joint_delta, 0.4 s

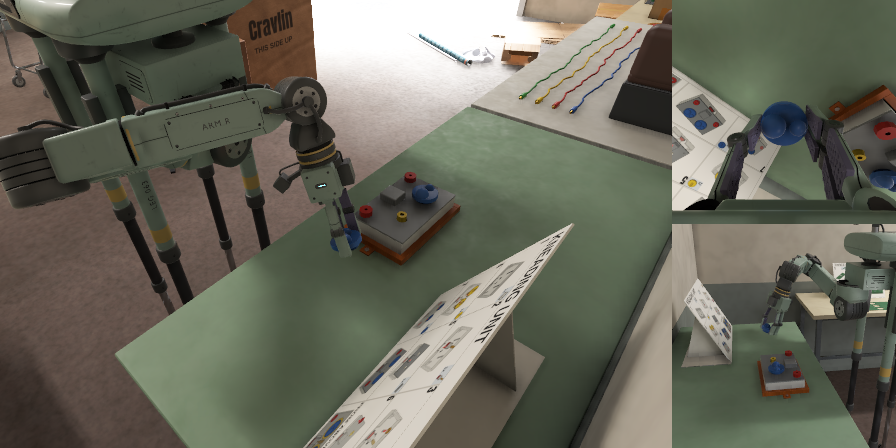R joints 78 109 -64 141 103 -83 30, 579 0 115, 35 0 -94, -59 78 -22, 53. Torso joints 621. Base. Camera 943 -399 622, -52 54 -66, 74 67 -3

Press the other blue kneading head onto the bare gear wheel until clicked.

R278497455421534463833492 B500500500
